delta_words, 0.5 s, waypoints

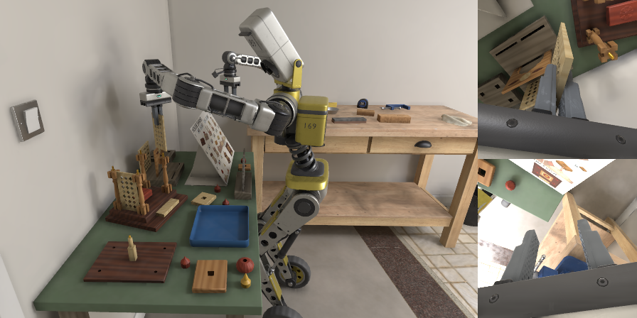R -45 324 1575, 0 100 0, -67 0 74, 46. L -323 330 1169, 0 100 0, -70 0 -72, 5. Base. Camera 633, 0 39 92, 100 0 0

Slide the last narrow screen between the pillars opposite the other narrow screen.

R right 0 L left 14 up 37 near 87 ccw 25 close 5 B500500500
